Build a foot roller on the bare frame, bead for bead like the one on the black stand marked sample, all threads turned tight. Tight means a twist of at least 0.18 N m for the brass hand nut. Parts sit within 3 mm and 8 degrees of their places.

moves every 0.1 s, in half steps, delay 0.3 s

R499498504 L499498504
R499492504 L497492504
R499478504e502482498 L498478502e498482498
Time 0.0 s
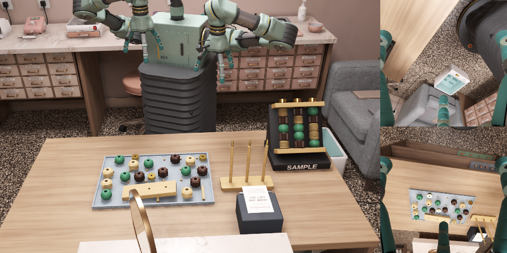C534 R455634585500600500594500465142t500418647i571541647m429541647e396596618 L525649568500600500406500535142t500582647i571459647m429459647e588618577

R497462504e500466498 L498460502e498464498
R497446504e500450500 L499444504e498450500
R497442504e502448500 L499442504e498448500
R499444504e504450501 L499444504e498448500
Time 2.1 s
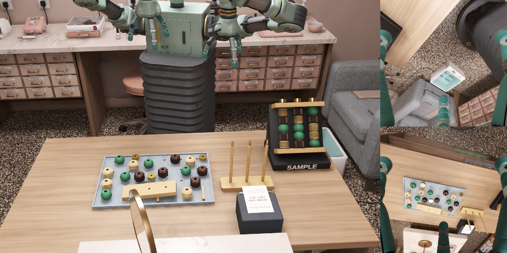C534 R465620578500600500597500475142t500418647i571541647m429541647e404581605 L536634568500600500403500525142t500582647i571459647m429459647e598603584

B520511574
B520511578
B521512580
B521512581
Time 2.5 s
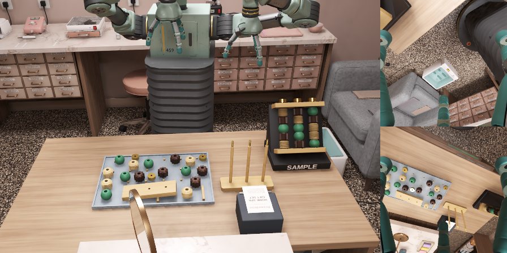C534 R485620567500600500600500494142t500418647i571541647m429541647e420581582 L557634571500600500400500506142t500582647i571459647m429459647e615603598

B521512581
B521512579
B521512577
B519511573
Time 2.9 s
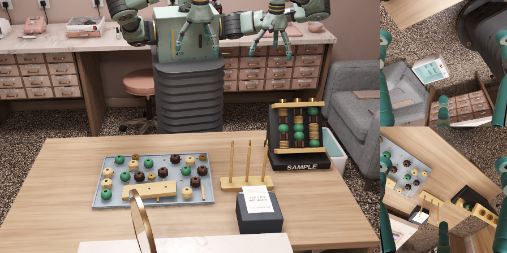C534 R513620559500600500598500518142t500418647i571541647m429541647e446581558 L582634580500600500402500482142t500582647i571459647m429459647e632603620

B518510568
B517509562
B515508556
B513507549
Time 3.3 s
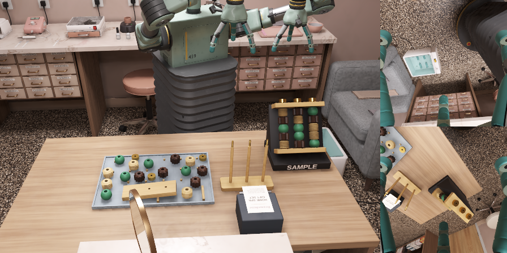C534 R542620558499600500592500540142t500418647i571541647m429541647e477581541 L604634594500600500408500460142t500582647i571459647m429459647e643603645

B511505540
B508504531
B505503521
B503502512
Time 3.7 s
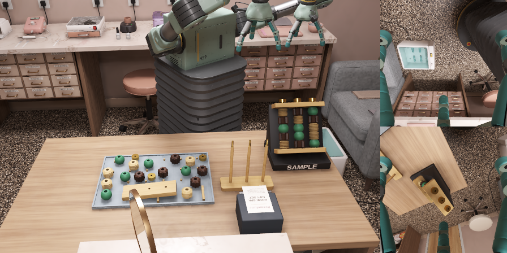C534 R562620562499600500583500555142t500418647i571541647m429541647e501581534 L618634608500600500417500445142t500582647i571459647m429459647e647603665

hold
hold
hold
hold
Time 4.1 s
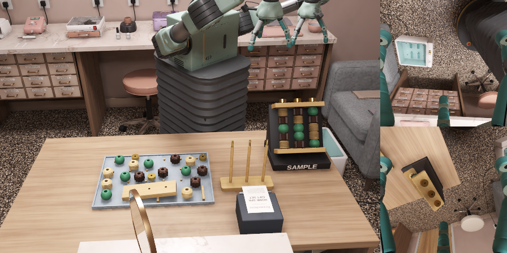C534 R570620564499600500579500561142t500418647i571541647m429541647e511581532 L622634614500600500421500439142t500582647i571459647m429459647e648603673

hold
hold
hold
hold
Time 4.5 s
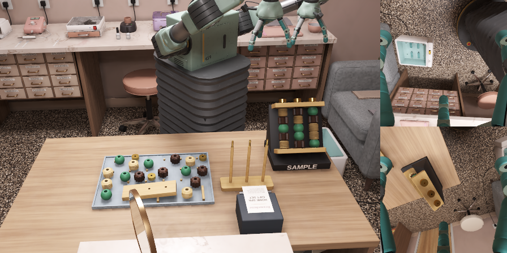C534 R570620564500600500579500561142t500418647i571541647m429541647e511581532 L622634614500600500421500439142t500582647i571459647m429459647e648603673

R494508471500488500500
R494518439500472500500
R494528408500456500500
R492532394500444500500
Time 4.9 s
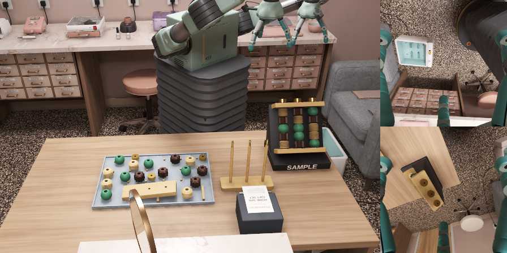C534 R570620564500600500579500561142t500418647i571541647m429541647e511581532 L622634614500600500421500439142t500582647i571459647m429459647e648603673

R493534388500434498500
R492534390498426498500
R492532390498422498500
R492532390498420500500
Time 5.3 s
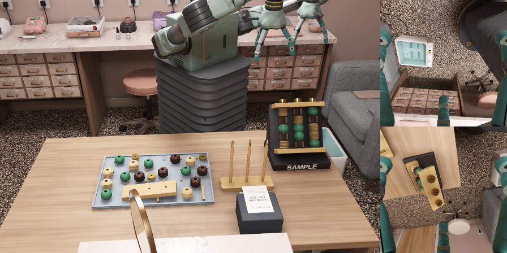C534 R570625549499600500562500579142t500418647i571541647m429541647e506584527 L622634614500600500421500439142t500582647i571459647m429459647e648603673

R491534388498418500500
R493536388498418500500
R493536388498420500500
R492534390498422500500
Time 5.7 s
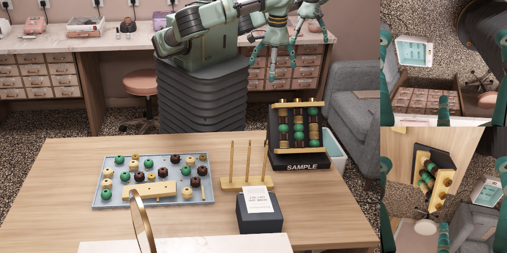C534 R569631528500600501516499599142t500418647i571541647m429541647e500587523 L622634614500600500421500439142t500582647i571459647m429459647e648603673

R492532390498428498500
R492532392498434498500
R493530404498448500500
R494524425498462500500
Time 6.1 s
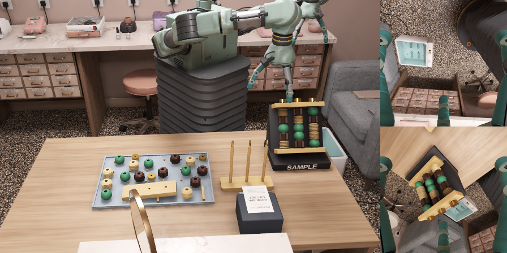C534 R568639506500600500464500593142t500418647i571541647m429541647e500591521 L622634614500600500421500439142t500582647i571459647m429459647e648603673

R496512455498478500500
hold
R496498499
hold
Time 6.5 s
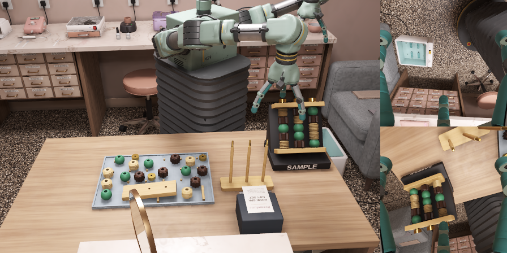C534 R568645487500600501434499575142t500418647i571541647m429541647e506596521 L622634614500600500421500439142t500582647i571459647m429459647e648603673

hold
hold
hold
R496498503
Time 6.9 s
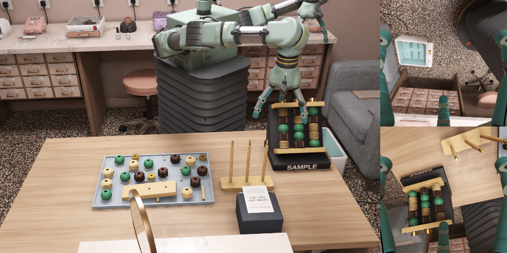C534 R568645485500600500431500572142t500418647i571541647m429541647e507597521 L622634614500600500421500439142t500582647i571459647m429459647e648603673

hold
R494496503
hold
hold
hold
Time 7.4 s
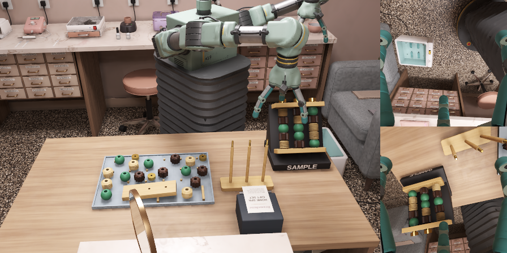C534 R568645485500600500431500572142t500418647i571541647m429541647e507597521 L622634614500600500421500439142t500582647i571459647m429459647e648603673

R465500505500494500500t500508500i493496500m507496500
R430502509500490500500t500512500i490494500m510494500
R398508511500484500500t500511500i491495500m509495500
R385514513500480498500t500508499i491495499m509495499
R379522514502474500500t500506500i491495500m509495500
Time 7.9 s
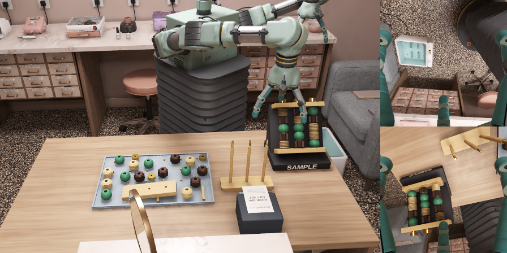C534 R566645485500600500430500571142t500420647i569540647m431540647e504596520 L622634614500600500421500439142t500582647i571459647m429459647e648603673

R381526514502472500500t500505500i491495500m509495500
R385532513502470500500t500506500i490494500m510494500
R387538513500470500500t500507500i490494500m510494500
R387542513500470500500t500508500i490494500m510494500
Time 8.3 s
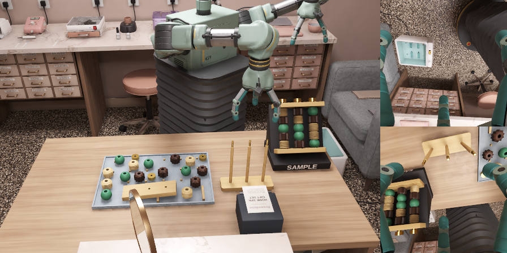C534 R546648487501600499421501562114t500434647i556532647m444532647e480596515 L622634614500600500421500439142t500582647i571459647m429459647e648603673

R389546514500468502500t500508500i490494500m510494500
R392552512500468502500t500508500i490494500m510494500
R393556514502468500500t500508500i490494500m510494500
R395560512502468500500t500508500i489494500m511494500
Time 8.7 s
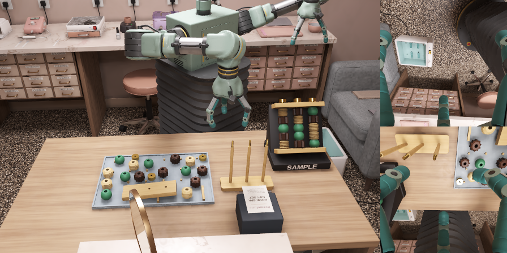C534 R524655489501600500411501545090t500442647i544525647m456525647e458601515 L622634614500600500421500439142t500582647i571459647m429459647e648603673

R399562513500468500500t500511500i495497500m505497500
R402564511500470502500t500512500i495497500m505497500
R403568513500472500500t500512500
R404572511500474500500t500503499i494497498m506497498
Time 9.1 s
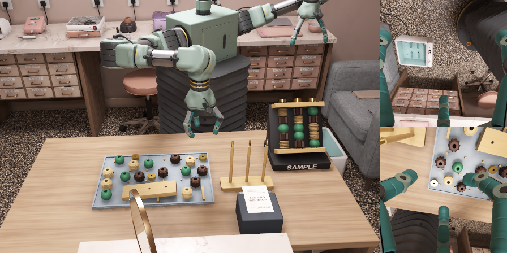C534 R504666491501600500403501525065t500452647i532518647m468518647e438609519 L622634614500600500421500439142t500582647i571459647m429459647e648603673

R408572512500476500500t500511496i483490493m517490493
R416568511500480502500t500503499i497498499m503498499
R430558511500484502500t500510498i491495497m509495497
R457536506t500498502i509505503m491505503
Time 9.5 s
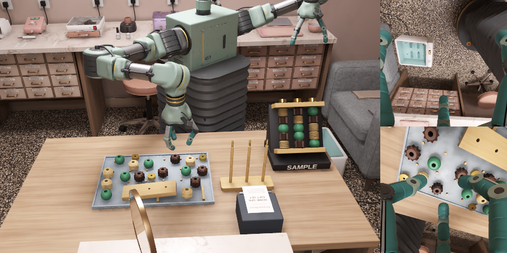C534 R485680493501600500400501506048t500465647i527515647m473515647e422620526 L622634614500600500421500439142t500582647i571459647m429459647e648603673

Ri508505503m492505503
R498500502t500496502
hold
hold
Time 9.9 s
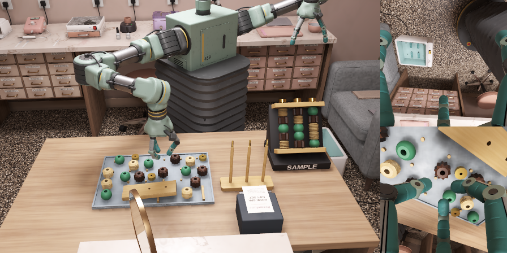C534 R471691495500600500400500495030t500473645i518510644m482510644e412628533 L622634614500600500421500439142t500582647i571459647m429459647e648603673

hold
hold
R502494502
hold
hold
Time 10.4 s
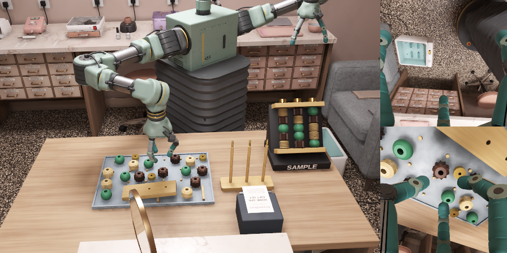C534 R471692495500600500400500495045t500469647i526515647m474515647e412628533 L622634614500600500421500439142t500582647i571459647m429459647e648603673

hold
R503522504
R505548507
R505566507
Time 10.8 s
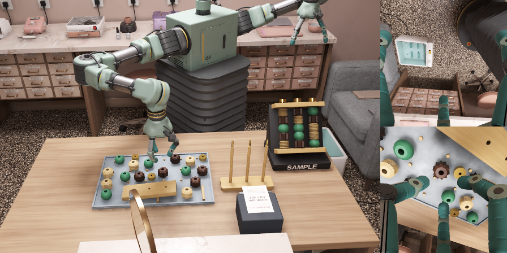C534 R471692495500600500400500495045t500469647i526515647m474515647e412628533 L622634614500600500421500439142t500582647i571459647m429459647e648603673

R503566504
R502562502
R499556504
R499534504
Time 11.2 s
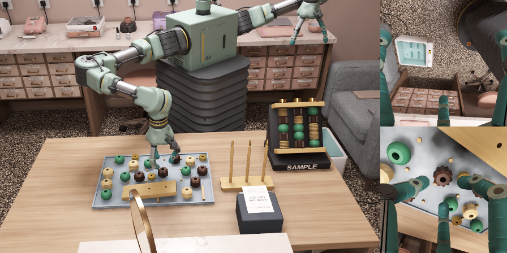C534 R472701495500600500400500495045t500469647i526515647m474515647e413629532 L622634614500600500421500439142t500582647i571459647m429459647e648603673

hold
R500498502
hold
hold
